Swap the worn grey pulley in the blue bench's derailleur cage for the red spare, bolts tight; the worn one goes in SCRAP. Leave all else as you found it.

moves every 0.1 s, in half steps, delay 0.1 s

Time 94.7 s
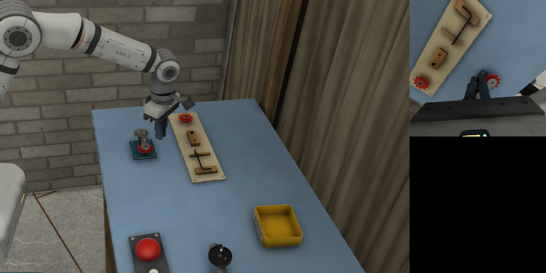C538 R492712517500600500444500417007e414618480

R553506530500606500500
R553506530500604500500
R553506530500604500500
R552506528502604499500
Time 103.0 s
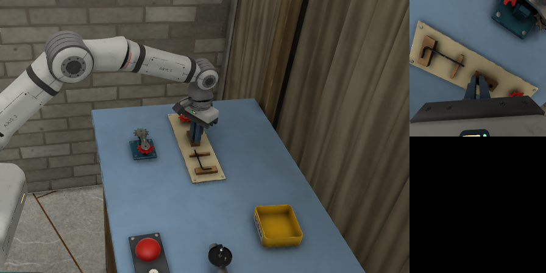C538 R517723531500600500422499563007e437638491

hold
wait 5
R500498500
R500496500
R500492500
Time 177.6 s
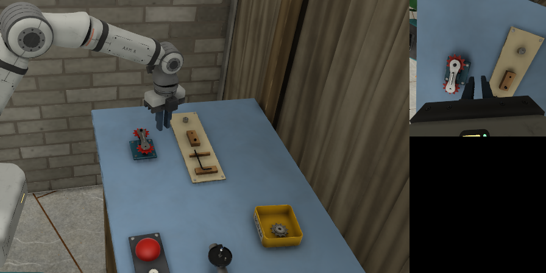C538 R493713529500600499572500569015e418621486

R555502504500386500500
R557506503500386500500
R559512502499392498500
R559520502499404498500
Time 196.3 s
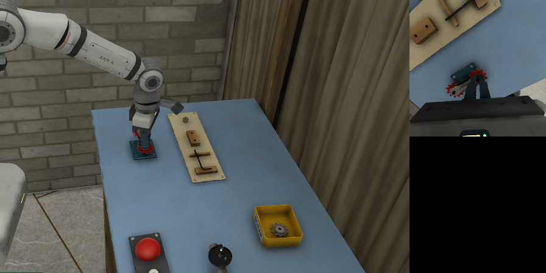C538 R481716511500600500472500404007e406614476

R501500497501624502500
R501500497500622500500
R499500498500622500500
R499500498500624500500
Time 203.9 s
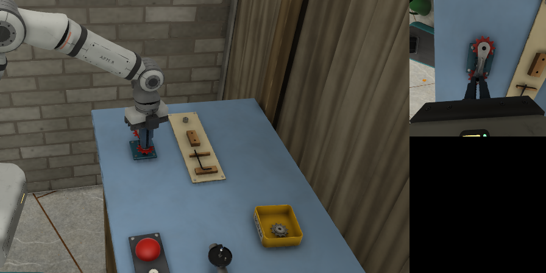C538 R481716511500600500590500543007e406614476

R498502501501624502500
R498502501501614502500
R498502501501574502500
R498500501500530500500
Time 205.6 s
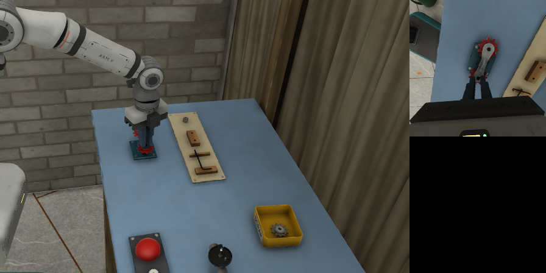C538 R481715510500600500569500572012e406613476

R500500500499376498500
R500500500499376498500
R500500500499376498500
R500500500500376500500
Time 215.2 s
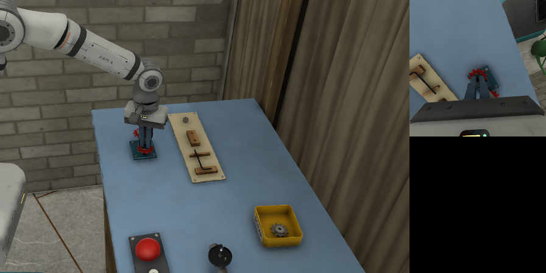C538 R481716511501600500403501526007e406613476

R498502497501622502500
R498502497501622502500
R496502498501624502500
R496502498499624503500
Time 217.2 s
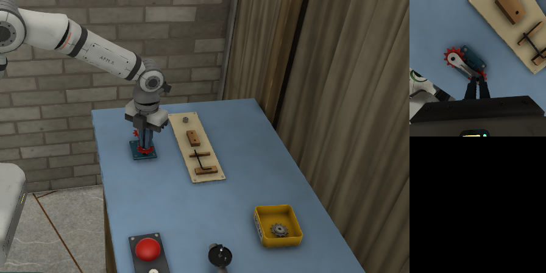C538 R481716511500600500591500457007e406614476

R499488498500442500500
R499494498500412500500
R500498500500390500500
R500500500500380500500
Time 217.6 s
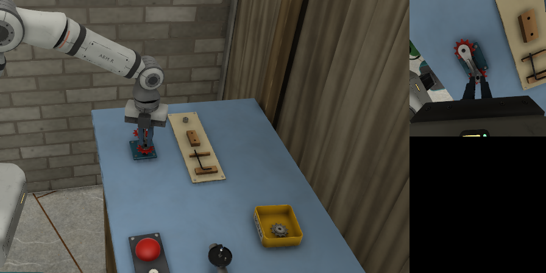C538 R481714510500600500600500504012e406613476

R500502500500376500500
R500500500500376500500
R499498498499376498500
R500500500499376498500
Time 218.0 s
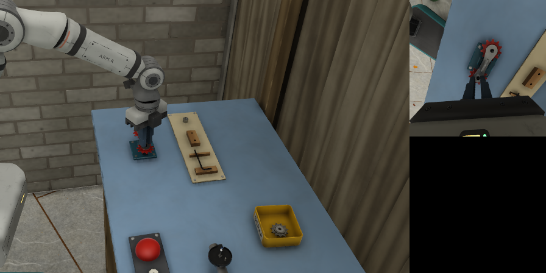C538 R481715510500600500561500580012e406613476

R500500500500376500500
R500500500500376500500
R500500500499376498500
R500500500499376498500
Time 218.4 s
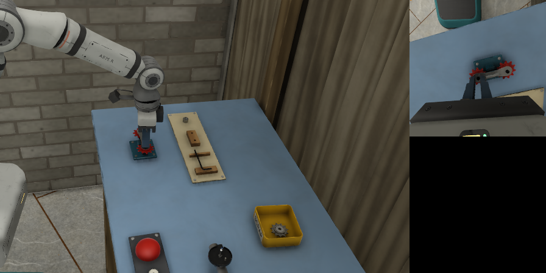C538 R481715510500600500476500597012e406613475

R500500500499376498500
R500500500500376500500
R500498500500376500500
R500500500499378498500
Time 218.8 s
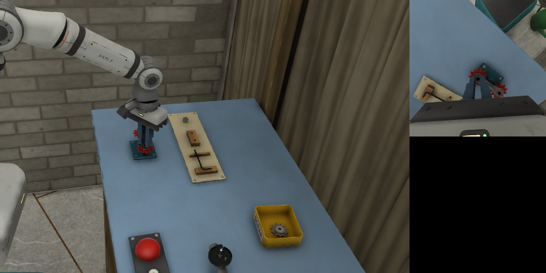C538 R481715510500600500410500543012e405613475

R500500500499378498500
R500498500499376498500
R500500500500376500500
R500500500500376500500
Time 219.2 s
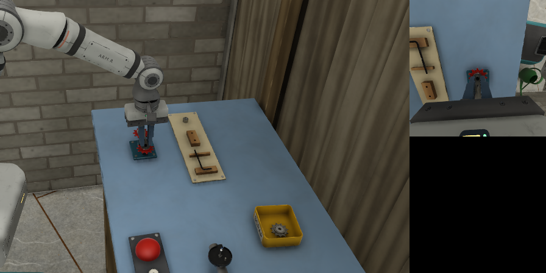C538 R481715510500600500410501457012e406613475

R500500500499376498500
R500500500499376498500
R498502501500380500500
R498506501500406500500
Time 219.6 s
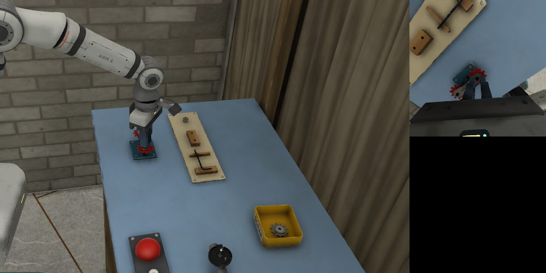C538 R481715511500600500476500403012e406613475

R500508500500436500500
R500508500500468500500
R500506500500488500489
hold
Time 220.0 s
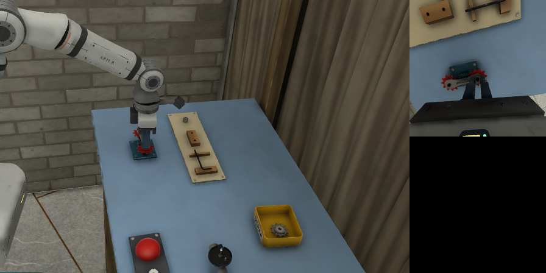C538 R481716511499600500516500401012e406614476

hold
hold
R500500500500510500500
R500500500500550500500
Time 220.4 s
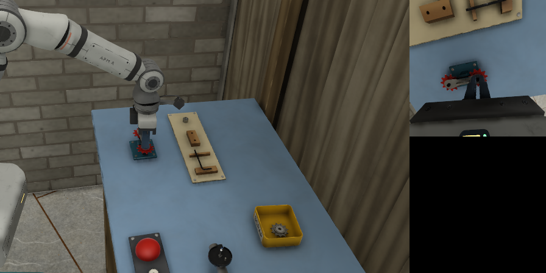C538 R481717511499600500516500401007e407614476

R500500500500594500500
R500500500500618500500
R502500499500622500500
R502500499500622500500
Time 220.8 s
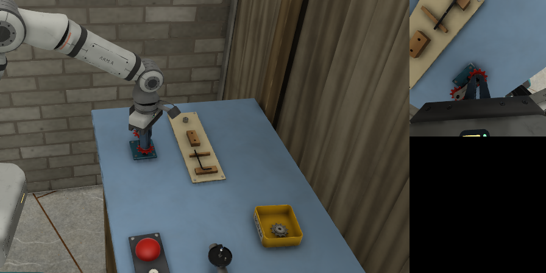C538 R481717511500600500451500413007e406614476

R501500497500624500500
R501500497500624500500
R501500497501624502500
R499500498501622502500
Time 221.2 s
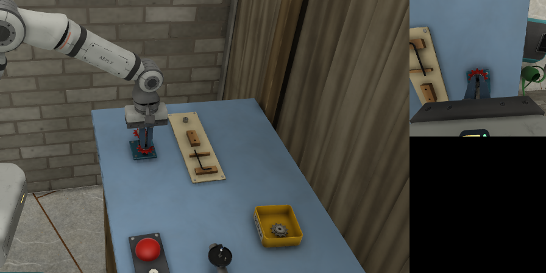C538 R481717511501600500402501482007e406614476

R499500498499624503500
R498500497498624501500
R498500497498624501500
R498500497501622502500
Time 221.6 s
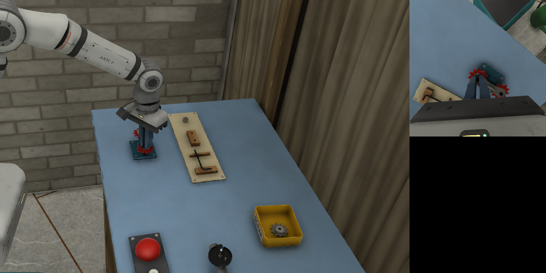C538 R481717511501600500424501565007e406614476

R496500498501622502500
R496500498501624502500
R496500498499624503500
R497500499501624502500
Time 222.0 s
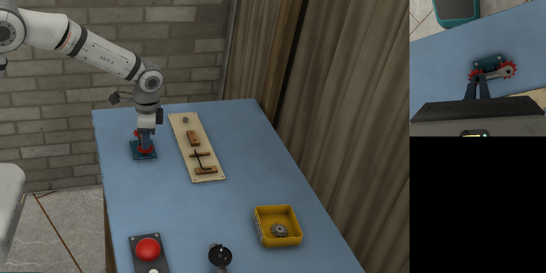C538 R481717511501600500502500600007e406614476

R497500499501624502500
R497500499501624502500
R497500499501624502500
R497500499501624502500
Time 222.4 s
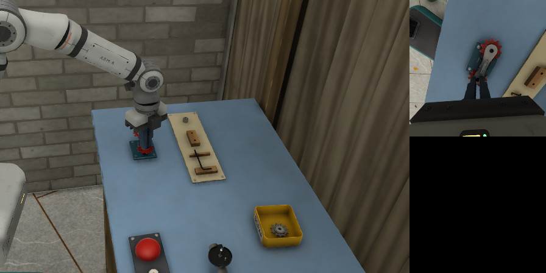C538 R481717511500600500578500562007e407614476

R497500499501624502500
R499500498501624502500
R499500498499616503500
R497500499498574501500
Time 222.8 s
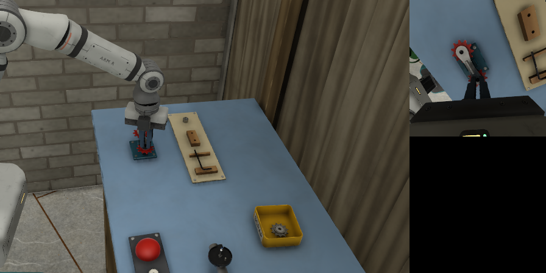C538 R481717511500600500598500479007e407614476

R498500501500530500500
hold
hold
R498500501500500500510
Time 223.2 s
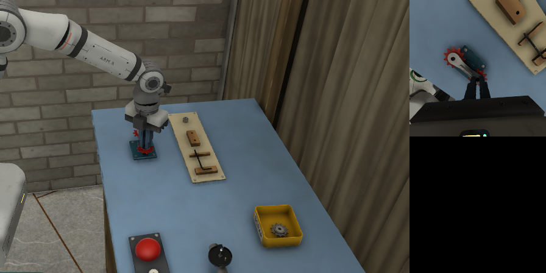C538 R481717511500600500591500457007e407614476

R498500501500500500504
hold
hold
hold
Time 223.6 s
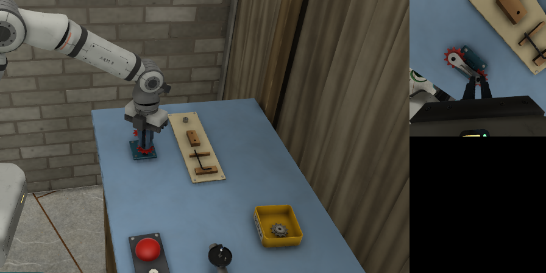C538 R481717511500600500590500457011e407614476

hold
R500496500
R500494500
R502492499500498500500
R502490499500494500500
R509486499501478497500
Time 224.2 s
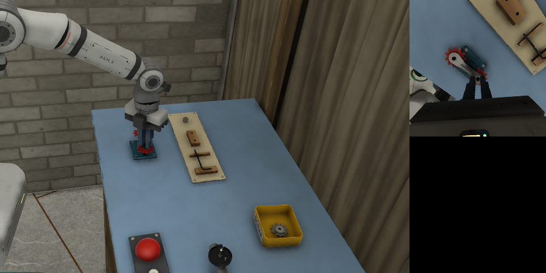C538 R481716511500600500591500458011e406614476

R513486498501458494523
R521490496501434490500
R528492496498414487500
R534494494496400483500
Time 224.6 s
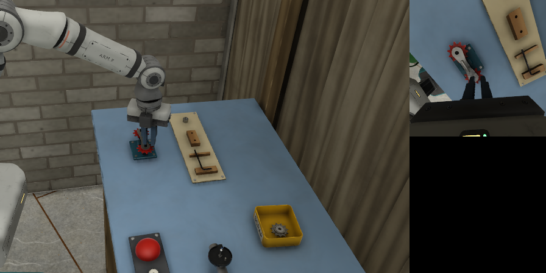C538 R484713510504600501600496493017e406613475

R536496496493392483500
R534498494491388482500
R534498494490388481500
R534498494487390480500
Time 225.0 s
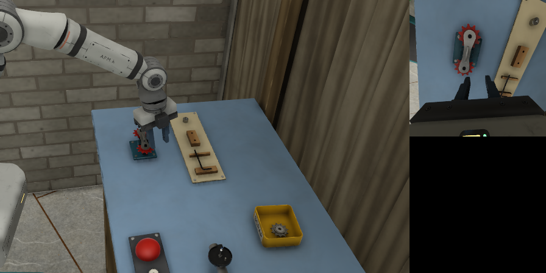C538 R492713509514599504575487565034e406613474

R534498494483390478500
R534498497479392478500
R534498497476392478500
R536498496475392476500
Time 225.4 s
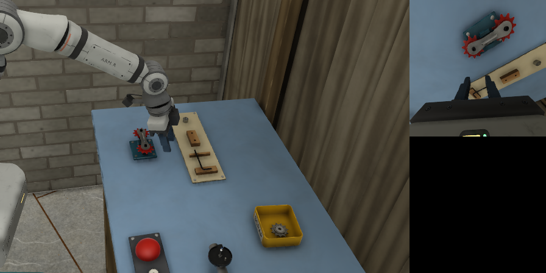C538 R499712508524597507505491599034e407613473

R534498494472394475500
R534498494468394473500
R533500495465396473500
R534502494462396472500
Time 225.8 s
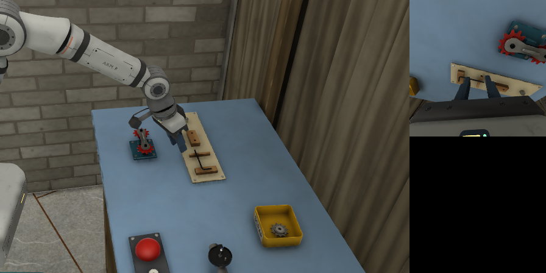C538 R506712507535593510435516574034e408614473

R536506493461398473500
R539516494461404473500
R539526494462414475500
R534532494469432478500
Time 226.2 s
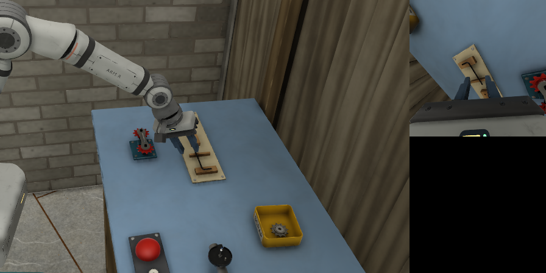C538 R514714506544589514410543508034e411615473

R528530496477452484500
R518520498487474492500
R509510499495490496500
hold
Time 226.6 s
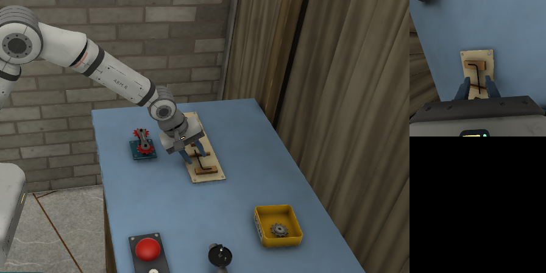C538 R519720505548587515417550475034e416618473

hold
R500500500500500500500
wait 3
R503502501500500500477
R504508502
R507514503
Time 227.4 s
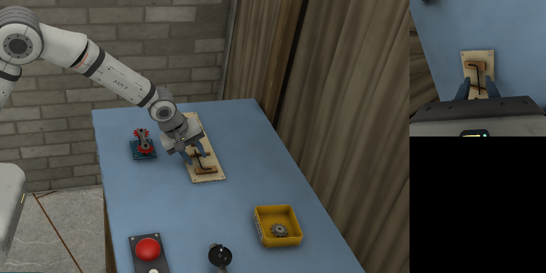C538 R519720505548586515417550475034e417618473

R508518502
R510520501
R508518502
R507512503
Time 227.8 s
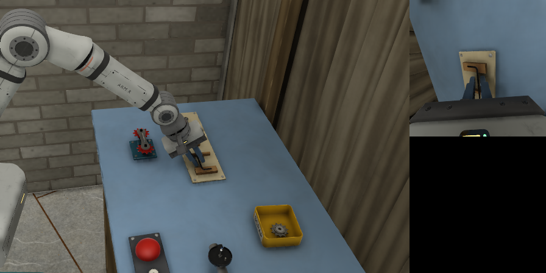C538 R521724506548587515417550475011e420620474

R504508502
hold
hold
R504506502500500500489
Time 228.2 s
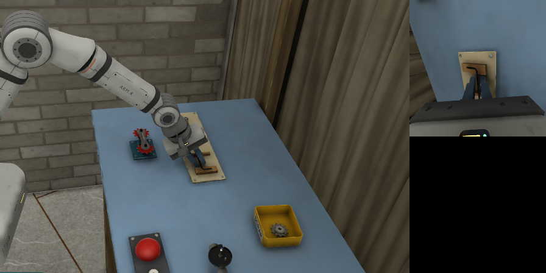C538 R521725506548587515417550475011e421621475

hold
hold
hold
hold
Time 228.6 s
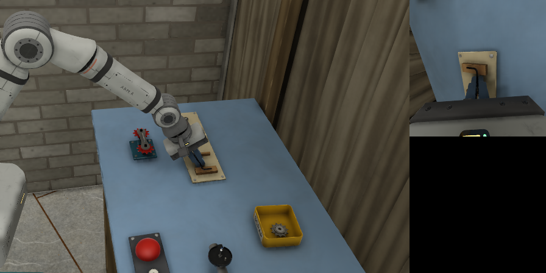C538 R522725506548587515417550475004e421621475

R500502500
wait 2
R500496500
R499488498498500501500
R493474497496492505500
R483464497496480512500
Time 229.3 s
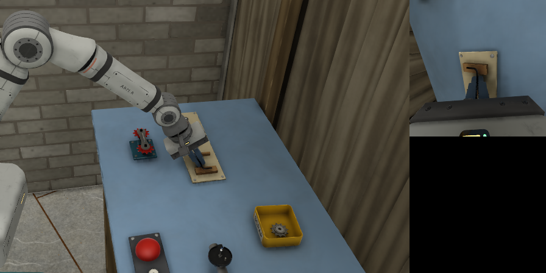C538 R522724506547587514417549474003e421621475

R472458494491462523500
R461454492484446530500
R452454489475434535500
R448456486468426538500
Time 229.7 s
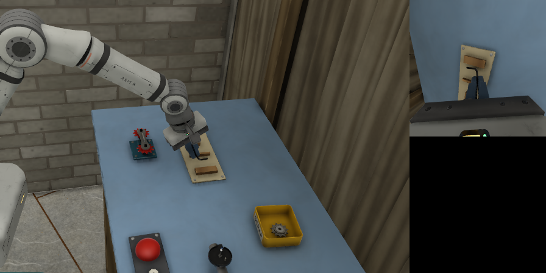C538 R515715505527595517422532446003e419619472

R450460485461422535500
R451466487457420529500
R452474489452422522500
R452482493449422517500
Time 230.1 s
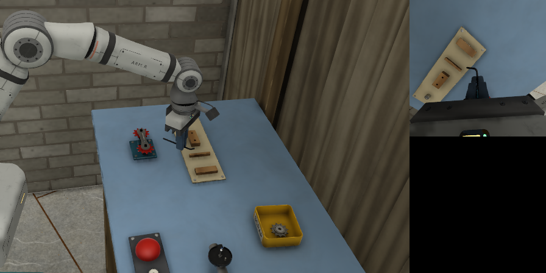C538 R505707502500600497461497408003e421621475

R453488495446422509500
R453492497446422502500
R452494500448422494500
R453494502450422485500
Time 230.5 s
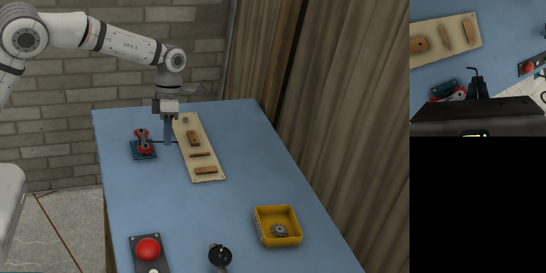C538 R495705501507591460516460410003e416619482

R453494505452422479500
R452496507455424472500
R455498508462426468500
R459500508469430468500
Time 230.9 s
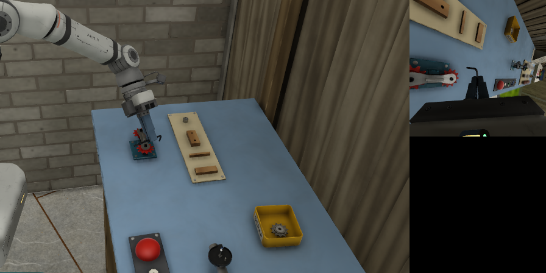C538 R486704502548570447547429448003e400613483

R466504506479444471500
R476510506486460478500
R488512503491476487500
R496512501
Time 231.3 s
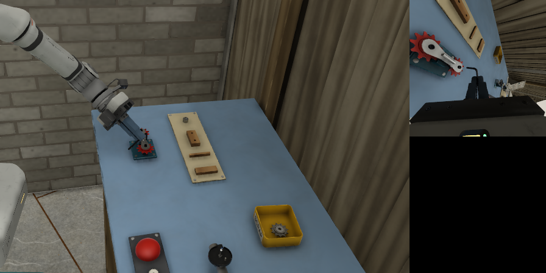C538 R479705504577552462546414477003e389609478

R500510500499498498500
R500508500
hold
hold
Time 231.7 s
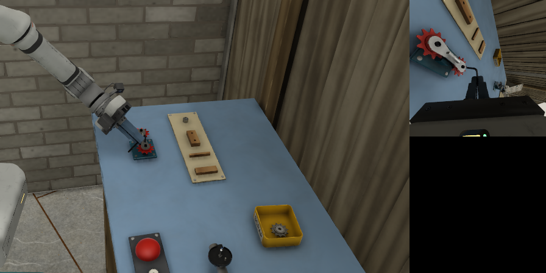C538 R479707504578550463546413479003e389609479

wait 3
R503504501
R503506501
R503510501
R500512500
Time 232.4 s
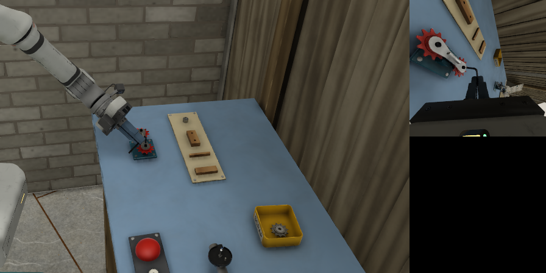C538 R479708504578550463546413479003e390610480

R500510500
R501506502500502500500
R498502501500514500500
R493500504500530500500
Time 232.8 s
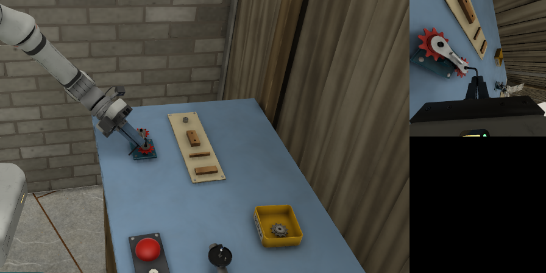C538 R479710504578550462545413478003e391610481

R490502507500538500500
R489502505500538500500
R491502504500538500500
R491502504501538502500
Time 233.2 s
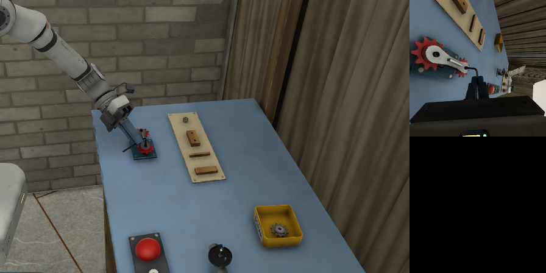C538 R477710504566550443538413467003e396613488

R493502504501538502500
R494502506501538502500
R493502507500540500500
R494502509500536500500
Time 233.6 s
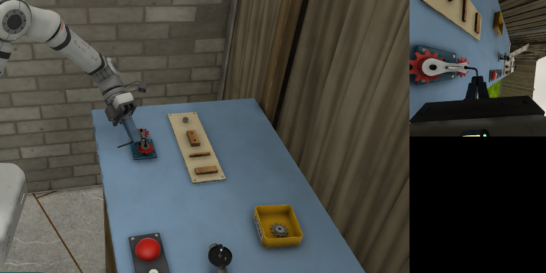C538 R476710506547550428527414458003e402617495

R496502505499522503500
R498502501499508503500
hold
R500502500500500500500
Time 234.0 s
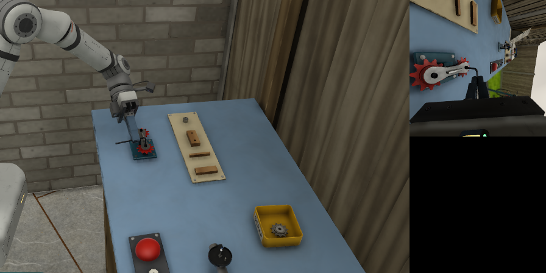C538 R475710507537550421521413455003e406621499

hold
hold
R499502503501514502500
R497502507501530502500
R497502509500538500500
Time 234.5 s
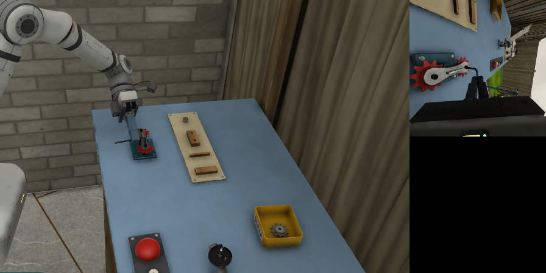C538 R475710507531550419518413453003e407622500

R496502508500538500500
R497502507501538502500
R499502506501538502500
R500502507500540500500
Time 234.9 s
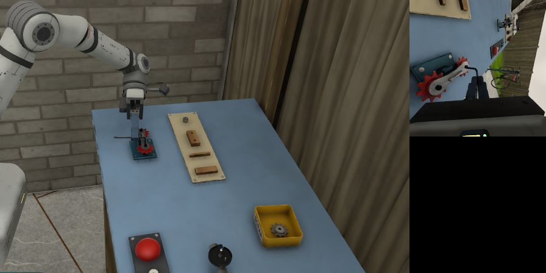C538 R474710509508550414505413450003e414628504

R500504507500536500500
R501504502500514500500
R502504496501490502500
R501504494503476501500
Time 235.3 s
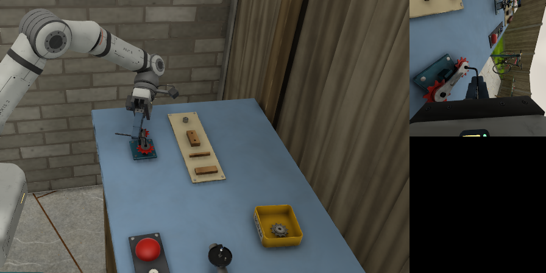C538 R474710510493549413496413451003e420633506

R501504494501476502500
R502504496501484502500
R501504497
hold
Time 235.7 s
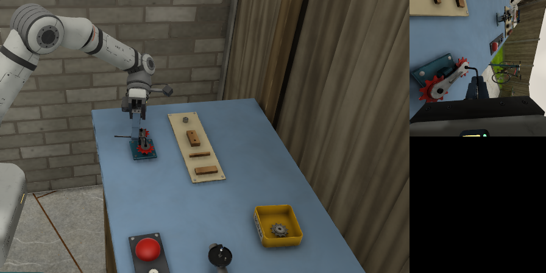C538 R474710509504550413502413450003e416630505

hold
R500502500
R500498500
R500494500
R500492500
R501494497
